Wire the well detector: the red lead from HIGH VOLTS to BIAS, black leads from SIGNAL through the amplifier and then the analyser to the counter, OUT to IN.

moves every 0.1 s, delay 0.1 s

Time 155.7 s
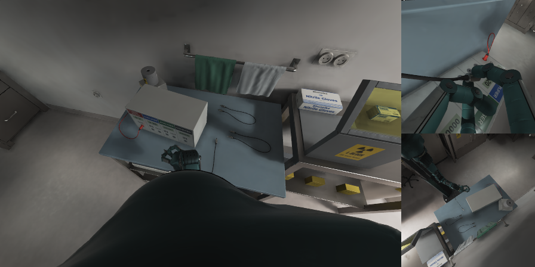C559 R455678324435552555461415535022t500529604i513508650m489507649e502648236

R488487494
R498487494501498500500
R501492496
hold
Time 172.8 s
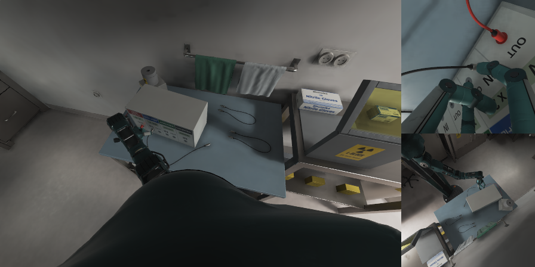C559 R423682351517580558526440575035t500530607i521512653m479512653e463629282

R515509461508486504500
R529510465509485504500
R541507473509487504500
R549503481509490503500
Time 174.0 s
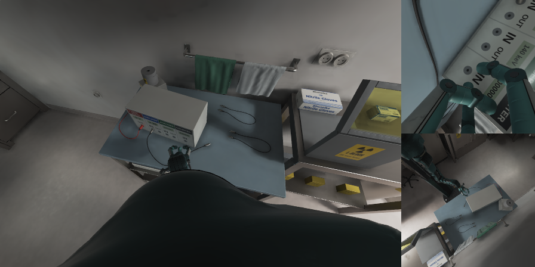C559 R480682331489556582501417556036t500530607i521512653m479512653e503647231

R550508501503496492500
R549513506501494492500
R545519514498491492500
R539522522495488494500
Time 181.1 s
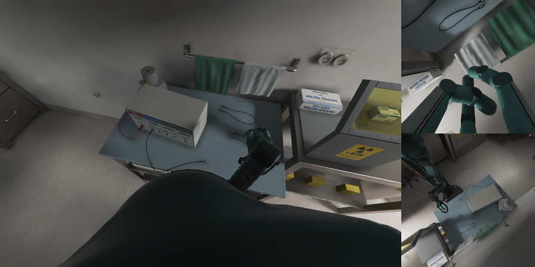C559 R562640334513544589468417546015t500529606i508505653m492504652e514645258

R502498499
Rt500500498
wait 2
B500500504
Rt500500501 B500500512
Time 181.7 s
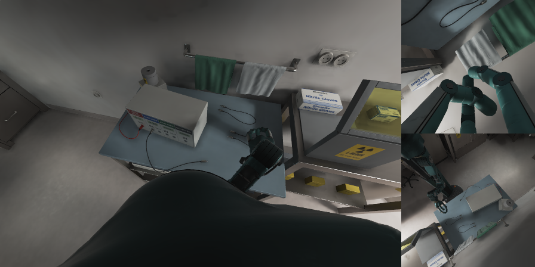C559 R562640334514544589468417546015t500529605i508505653m492504652e515645258

B500500522
Rt500500502 B500500531
R499500501 B500500539
B500500547
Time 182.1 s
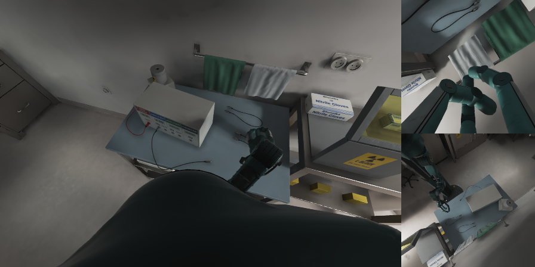C559 R562640334514544589468417546015t500529607i508505653m492504652e515645258

B500500554
Rt500500498 B500500560
R499500500 B500500565
B500500570
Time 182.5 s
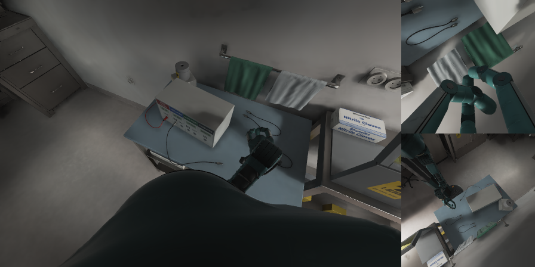C559 R562640334514544589468417546015t500529605i508505653m492504652e514645258

B500500575
B500500578
Rt500500501 B500500580
Rt500500502 B500500581
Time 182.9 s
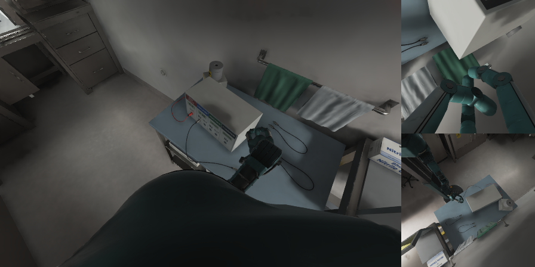C559 R562640334514544589468417546015t500529605i508505653m492504652e514645258

B500500581
B500500580
B500500578
Rt500500498 B500500576
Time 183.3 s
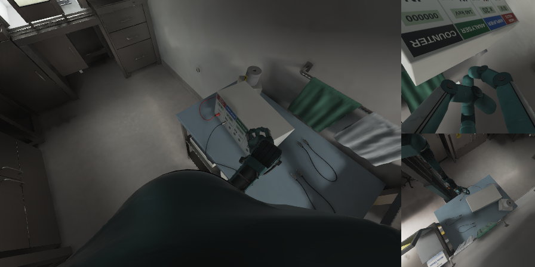C559 R562640334514544589468417546015t500529607i508505653m492504652e514645258

B500500572
B500500567
B500500561
B500500555
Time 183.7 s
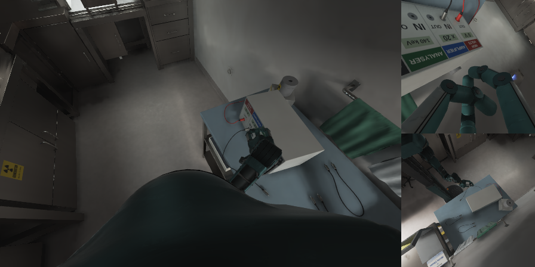C559 R562640334514544589468417546015t500529605i508505653m492504652e514645258

Rt500500501 B500500548
Rt500500502 B500500540
B500500532
R501500499 B500500524
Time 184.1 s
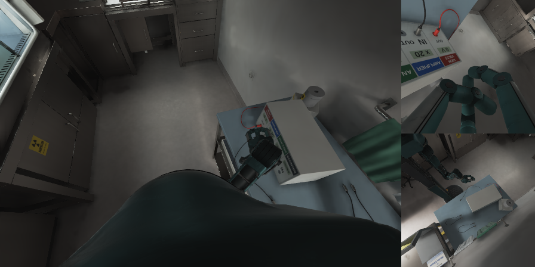C559 R562640334514544589468417546015t500529606i508505653m492504652e514645258

B500500515
Rt500500498
R501500500 B503500501
B509500499
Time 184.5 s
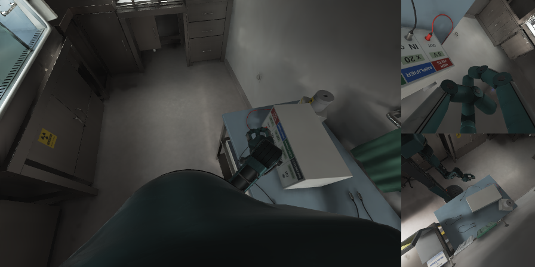C559 R562640334514544589468417546015t500529605i508505653m492504652e514645258

R500500501 B516500500
B522500500
Rt500500501 B529500500
Rt500500502 B535500500
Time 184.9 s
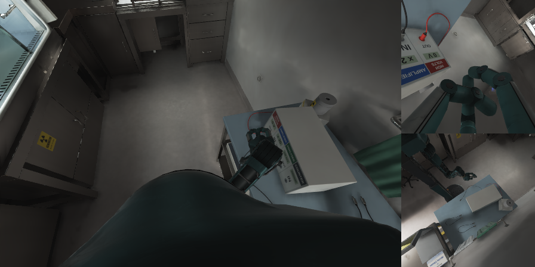C559 R562640334514544589468417546015t500529605i508505653m492504652e514645258

B540500500
B545500500
B551500500
Rt500500498 B556500501
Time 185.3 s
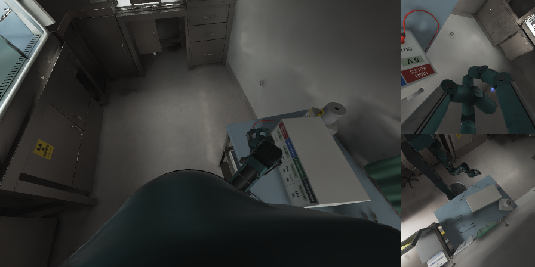C559 R562639334514544589468417546015t500529607i508505653m492504652e514645259

B560500501
B563500500
B566500500
B568500501
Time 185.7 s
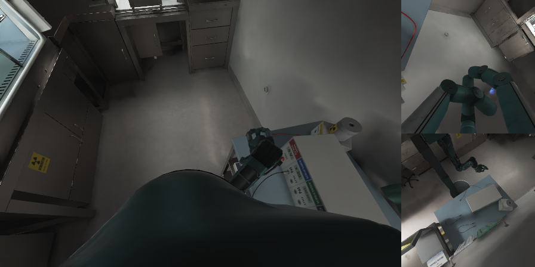C559 R562640334514544589468417546015t500529605i508505653m492504652e515645258

Rt500500501 B570500501
Rt500500502 B572500500
B572500500
B572500500
